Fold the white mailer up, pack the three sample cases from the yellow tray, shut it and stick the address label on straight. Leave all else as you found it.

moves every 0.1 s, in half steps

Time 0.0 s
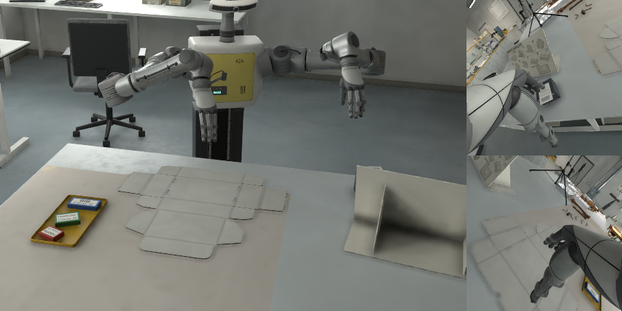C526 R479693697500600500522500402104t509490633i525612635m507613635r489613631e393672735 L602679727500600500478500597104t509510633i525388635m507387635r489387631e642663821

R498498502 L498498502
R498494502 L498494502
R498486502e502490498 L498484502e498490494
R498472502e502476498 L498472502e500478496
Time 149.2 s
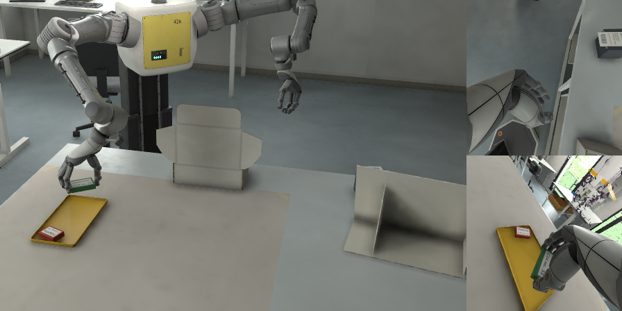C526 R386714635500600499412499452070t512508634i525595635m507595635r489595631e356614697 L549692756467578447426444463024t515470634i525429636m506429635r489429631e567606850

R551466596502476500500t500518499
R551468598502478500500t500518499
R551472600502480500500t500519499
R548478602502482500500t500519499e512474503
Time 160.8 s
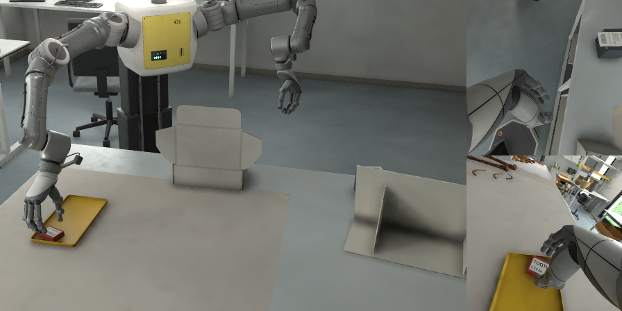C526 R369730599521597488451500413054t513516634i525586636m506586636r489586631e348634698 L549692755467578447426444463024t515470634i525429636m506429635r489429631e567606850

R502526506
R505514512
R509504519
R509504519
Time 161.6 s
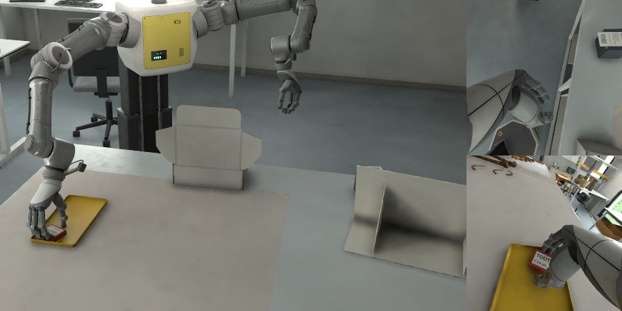C526 R370736602521597488450500413054t513516634i525586636m506585635r489586631e349636697 L549692755467578447426444463024t515470634i525429636m506429635r489429631e567606850

hold
Rt501503500i500496500m500496500r500497500
Rt501505500i500495500m500495500r500495500
Ri500495500m500495500
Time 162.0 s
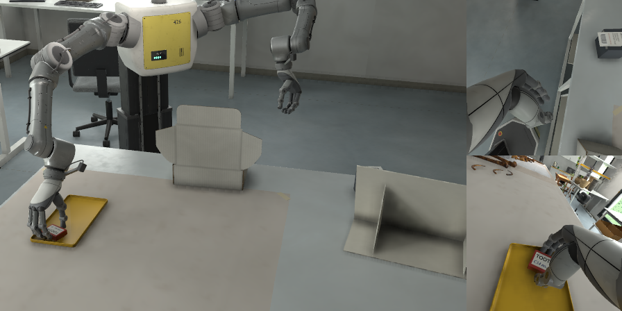C526 R370736602521597488450500413047t513519634i525582636m506582635r489583631e349636697 L549692756467578447426444463024t515470634i525429636m506429635r489429631e567606850

Rt501504500i500495500m500495500r500495500
Rt501504500i500495500m500495500r500495500
Rt500499500
Rt500506499i500497499m500499499r500495500
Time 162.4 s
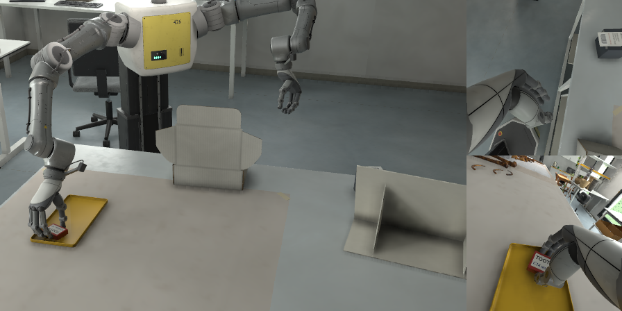C526 R370736602521597488450500413043t513519634i525578636m507578636r489578631e349636697 L549692756467578447426444463024t515470634i525429636m506429635r489429631e567606850

Rt501513498i499495499m500499499r500499500
Rt502520496i499493498m500498499r500499500
Rt501518496m500497499r500498500
Rt501518497i500490498m500495499
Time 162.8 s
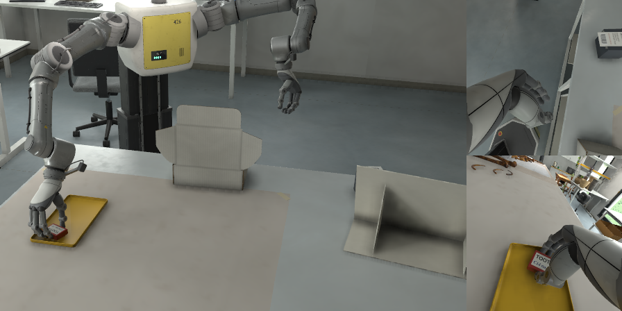C526 R370736602521597488450500413040t514522634i525578635m507579635r489579631e350636697 L549692756467578447426444463024t515470634i525429636m506429635r489429631e567606850

Rt501517497
Rt501517497r500497499
Rt501517496
Rt501517496
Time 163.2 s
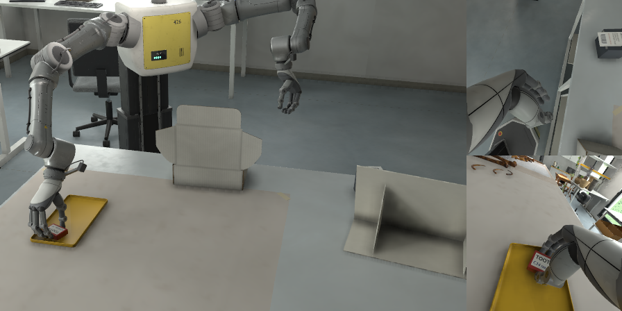C526 R370736602521597488450500413040t514522634i525578635m507578635r489578631e350636697 L549692755467578447426444463024t515470634i525429636m506429635r489429631e567606850

R500484504t501518496r500498500
R500462504t501518497
R507436511500496500500t501517497
R522418526500492500500t501517497
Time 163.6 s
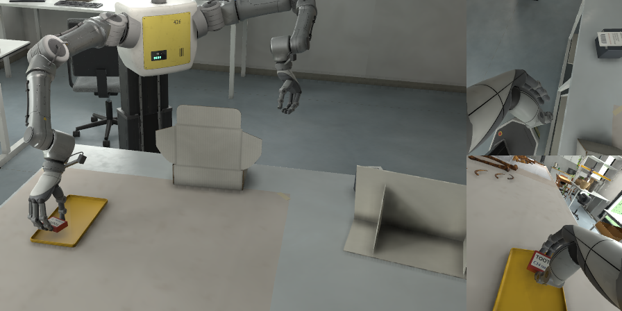C526 R371728603521597488452500413040t514522634i525578635m507579635r489579631e347630698 L549692755467578447426444463024t515470634i525429636m506429635r489429631e567606850

R537420547500488500500t501517496r500497499e485418509
R551436572500484500500t501517496e485422511
R557456589500484500500t501517496
R557468597502486500500t501517497
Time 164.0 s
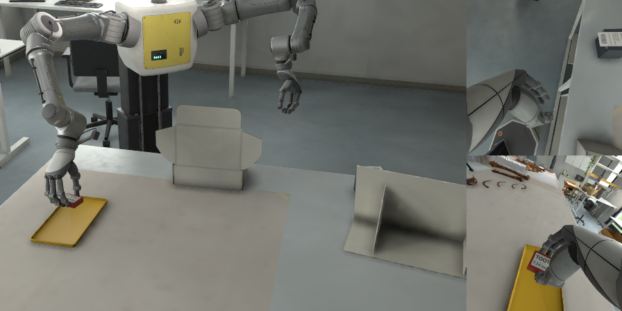C526 R382716618522597489461499408040t514522634i525578635m507579635r489579631e342613701 L549692756467578447426444463024t515470634i525429636m506429635r489429631e567606850

R554474602502488500500t501517497
R550478604502490500500t501517497
R548482606502490500500t501518496r500498500
R546484608502492502500t501518496
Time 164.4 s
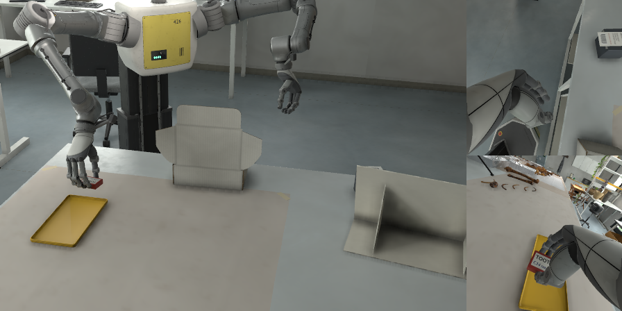C526 R392711639523597491468499405040t514522634i525578635m507579635r489579631e336606706 L549692756467578447426444463024t515470634i525429636m506429635r489429631e567606850

R544486608502494500500t501518496e495482508
R542488608502494500500t501517497r500497499
R542490610t501517497
R542492610502496500500t501517497
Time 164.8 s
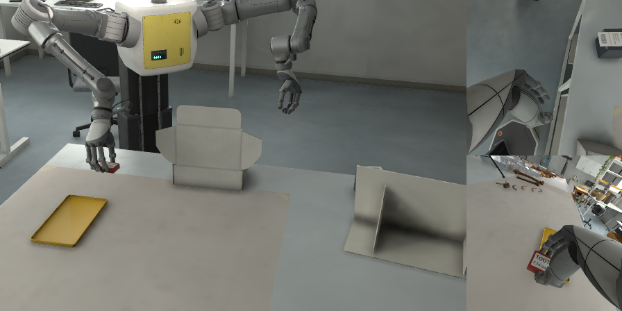C526 R401709661523597492470499404040t514522634i525578635m507579635r489579631e334603708 L549692756467578447426444463024t515470634i525429636m506429635r489429631e567606850

R540494609t501518496
R540494609502496500500t501518496r500498500e533498484
R544494608t501518496
R550494604502496502500t501517496
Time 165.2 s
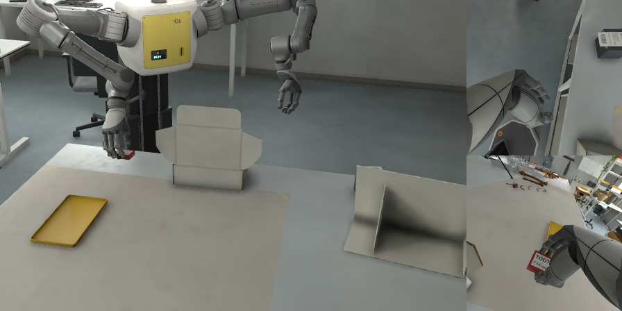C526 R410708683523597492473499404040t514522634i525578635m507579635r489579631e339602705 L549692756467578447426444463024t515470634i525429636m506429635r489429631e567606850

R556496601t501517496
R563496595502496500500t501517497r500497499e597510465
R572498588t501517497e615514467
R580496578502496500500t501517497e623516471
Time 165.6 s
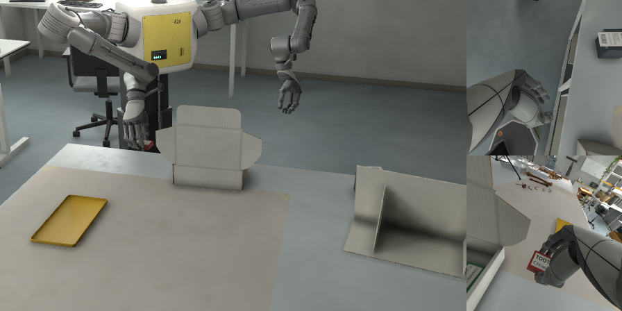C526 R424707702523597493475499403040t514522634i525578635m507579635r489579631e358604698 L549692756468578447426444463024t515470634i525429636m506429635r489429631e567606850

R589498567502494500500t501517496e626520480
R596498553500494500500t501518496r500498500
R601500540500496500500t501518496
R606500526500496500500t501517497
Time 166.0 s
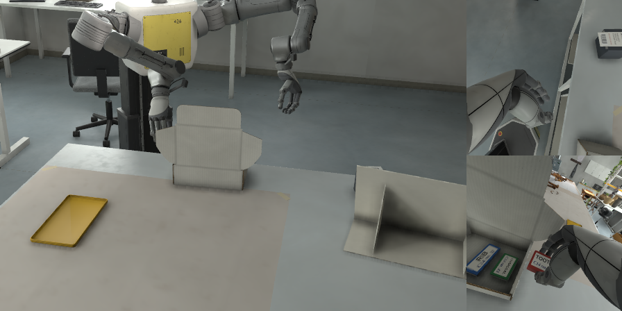C526 R445707712523597494478499402040t514522634i525578635m507579635r489579631e385609695 L549692756467578447426444463024t515470634i525429636m506429635r489429631e567606850

R609500514500494500500t501517497
R610500502500494498500t501517496r500497499
R609500490500494498500t501517496
R606500480t501517496e565508517
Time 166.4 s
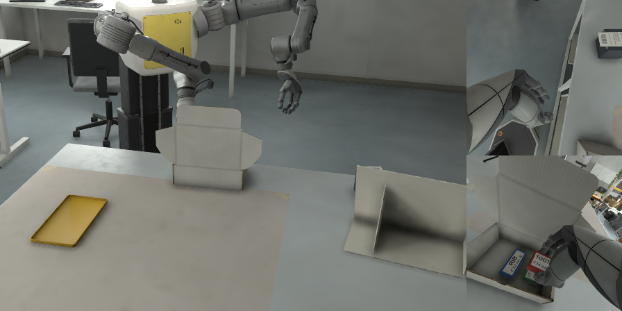C526 R469708712522597495482499402040t514522634i525578635m507579635r489579631e403612698 L549692756467578447426444463024t515470634i525429636m506429635r489429631e567606850

R604500474500496498500t501517497e557508516
R603502468500494498500t501517497e557514518
R603502462500494498500t501517497i498491498r500498500e555522518
R602502458t501518496
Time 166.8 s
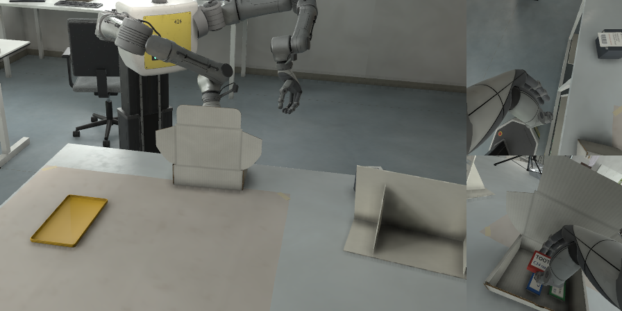C526 R492709705522597496485500401040t514522634i525578635m507579635r489579631e416614702 L549692756467578447426444463024t515470634i525429636m506429635r489429631e567606850

R577502466500496496500t501517496
R533498482t501517496
Rt501517497r500497499
R492496497498500498500t501517497i500490498
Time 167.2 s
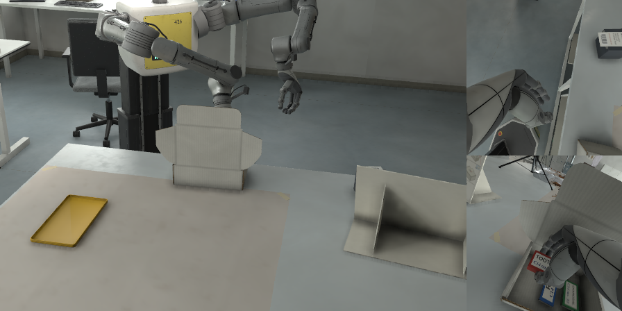C526 R500709702524597497486500401040t514522634i524578635m507579635r489579631e421616704 L549692756467578447426444463024t515470634i525429636m506429635r489429631e567606850

Rt501517497
R496512498t501517496r500498500
R494536496500498500500t501517496
R492554497500496500500t501517496
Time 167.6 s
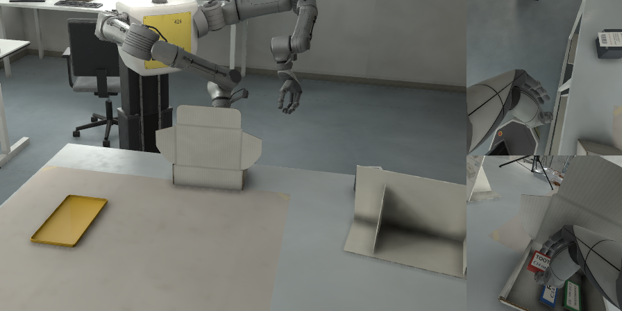C526 R499714701523597497487500401040t514522634i525578635m507579635r489579631e421619704 L549692756467578447426444463024t515470634i525429636m506429635r489429631e567606850

R492562497t501517497
R494562500t501517497r500497499
R496564502t501517497
R496560502t501517496
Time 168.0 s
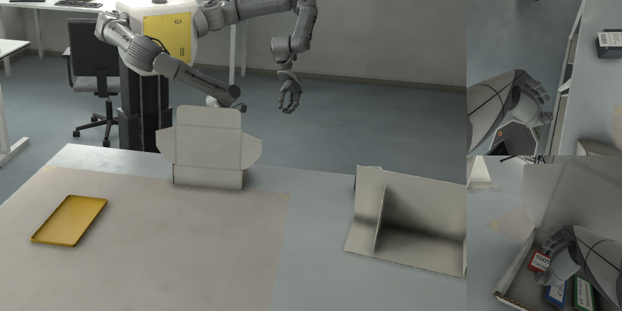C526 R499728701523597497488500401040t514522634i525578635m507579635r489579631e423628704 L549692756467578447426444463024t515470634i525429636m506429635r489429631e567606850

R498554502t501517496
R496544500t501517496
R496532500t501517497r500498500
R496518502t501517497
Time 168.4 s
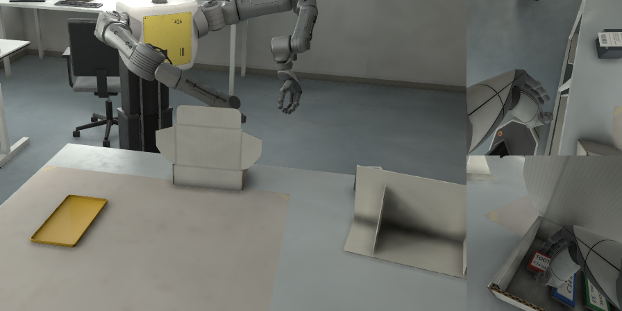C526 R499736701523597497488500401040t514522634i525578635m507578635r489579631e425635705 L549692756467578447426444463024t515470634i525429636m506429635r489429631e567606850

Rt501517497
R496502502t501517496
Rt501517496
Rt501517496
R498502500t500512498i499493499m500497500
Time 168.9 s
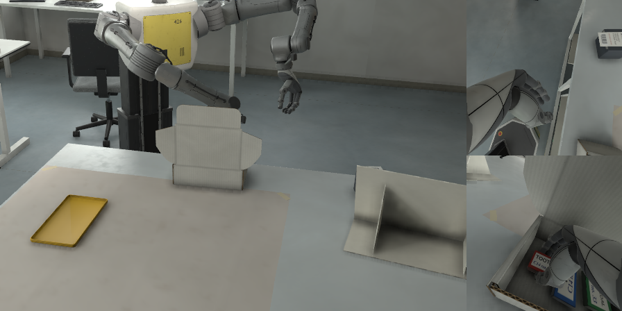C526 R499737701523597497488499401040t514522634i525578635m507578635r489579631e425636706 L549692756467578447426444463024t515470634i525429636m506429635r489429631e567606850

Rt500504500i500498500m500499500r500499500
Rt500499500i500501500m500501500r500501500
hold
Ri500501500m500502500r500502500
Rt500499500i500501500r500502500
Rt500497500i500504500m500505500r500505500
Rt499496500i500506500m500507501r500508501
Rm500508501r500509501
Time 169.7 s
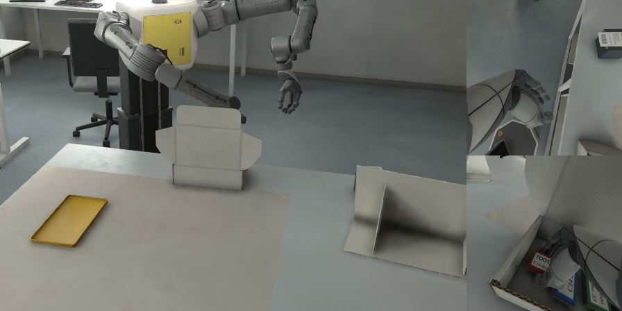C526 R499737701523597497488500401049t513517634i525583635m507582634r489581630e425636706 L549692756467578447426444463024t515470634i525429636m506429635r489429631e567606850

Rt500499500m500507501
Rr499507501
Rm499504501
hold
hold
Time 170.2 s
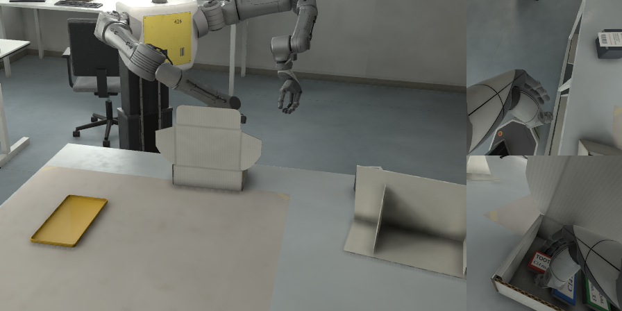C526 R499736701523597497488499401054t513516634i525585635m506587635r489587631e425636706 L549692756467578447426444463024t515470634i525429636m506429635r489429631e567606850

R496476500
R496450500m500502501
R498420500m500498500r500498500
R496406502500498500500m500497499r500496500
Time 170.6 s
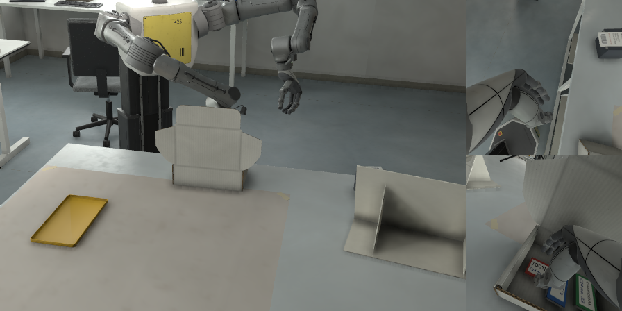C526 R499725701524597497488500401054t513516634i525585635m506588636r488589632e423629704 L549692755467578447426444463024t515470634i525429636m506429635r489429631e567606850

R496398506
R489404511500498502500
R468426530500490504500
R444446548500484506500
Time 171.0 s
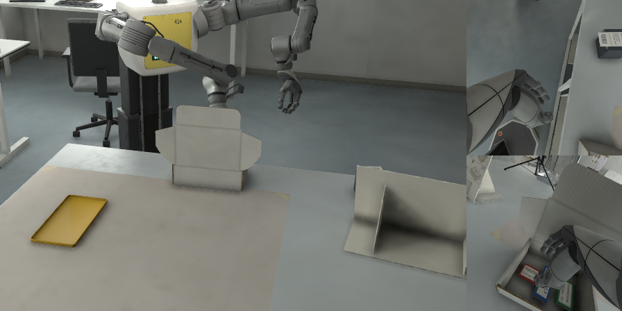C526 R495707705522597497493499400053t513516634i525585635m506586635r488586632e418615703 L549692756467578447426444463024t515470634i525429636m506429635r489429631e567606850

R426454547499478508500
R423456532501478510500
R447472516501486508500
hold
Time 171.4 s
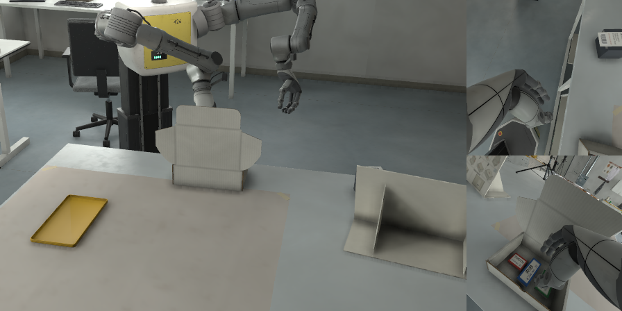C526 R482700711518598499505498400053t513516634i525585635m506586635r488586632e409606701 L549692756467578447426444463024t515470634i525429636m506429635r489429631e567606850

hold
hold
hold
hold
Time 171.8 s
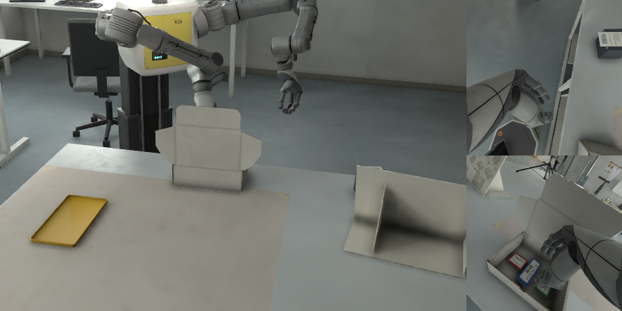C526 R483701711517599500505499400053t513516634i525585635m506586635r488586632e409606701 L550692756467578447426444463024t515470634i525429636m506429635r489429631e567606850

R492498501
R492498499
R494498498
hold
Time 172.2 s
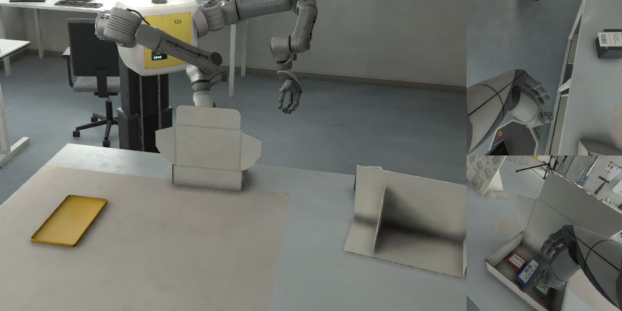C526 R482700711517599500505499400053t513516634i525585635m506586635r488586632e408606701 L549692756467578447426444463024t515470634i525429636m506429635r489429631e567606850

hold
hold
B500501499
B500506494
B501514486
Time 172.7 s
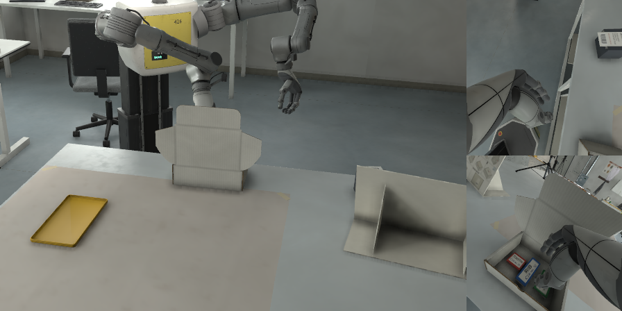C526 R482700711517599500504499400053t513516634i525585635m506586635r488586632e408605701 L549692755467578447426444463024t515470634i525429636m506429635r489429631e568606849

B502524476
B504533467
B505542458
B506549451
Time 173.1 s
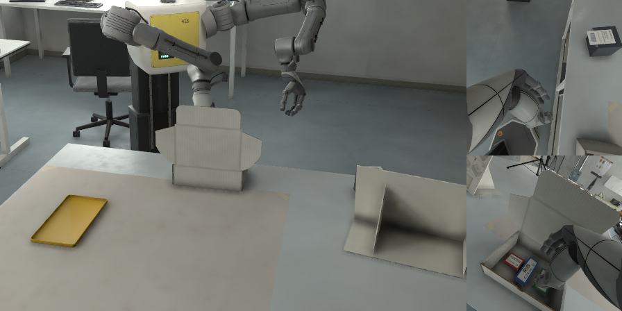C526 R481700711517599498495499400053t513516634i525585635m506586635r488586632e407606708 L552692749463578450423444470024t515470634i525429636m506429635r489429631e579606841

B506555445
B507560441
B508563438
B509565435
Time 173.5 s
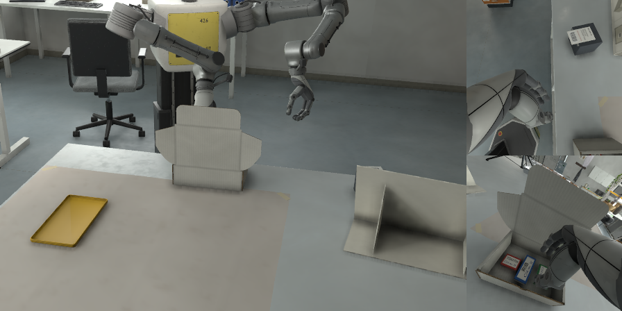C526 R480700712516599495478499402053t513516634i525585635m506586635r488586632e407606722 L557692738454578457419444484024t515470634i525429636m506429635r489429631e599606823

B509564435
B508563436
B507561439
B507556444
